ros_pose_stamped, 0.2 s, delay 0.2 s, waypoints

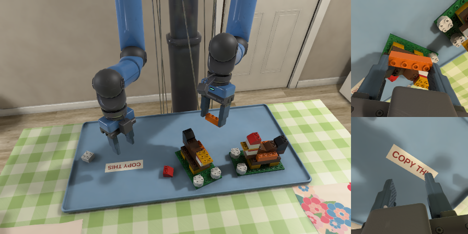R 496 -273 112, 9 -2 -100, 71 -70 8, 47. L 458 21 158, 19 -9 -98, 80 59 10, 62. Base. Camera 975 -134 674, -72 5 -69, 10 99 -4
right_pose: {position: {x: 0.4955, y: -0.2734, z: 0.1120}, orientation: {x: 0.922, y: 0.385, z: 0.039, w: 0.027}}
right_gripper: {position: 0.0468}
left_pose: {position: {x: 0.4579, y: 0.0206, z: 0.1583}, orientation: {x: 0.455, y: 0.885, z: 0.002, w: 0.105}}
left_gripper: {position: 0.0625}
base: {forward: 0.0000, left: 0.0000, turn_left: 0.000}

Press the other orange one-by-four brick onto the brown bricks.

right_pose: {position: {x: 0.4717, y: -0.3575, z: 0.0880}, orientation: {x: 0.904, y: 0.426, z: 0.024, w: 0.027}}
left_pose: {position: {x: 0.5159, y: -0.0601, z: 0.1693}, orientation: {x: 0.558, y: 0.828, z: 0.003, w: 0.057}}
left_gripper: {position: 0.0532}
base: {forward: 0.0005, left: 0.0004, turn_left: 0.000}
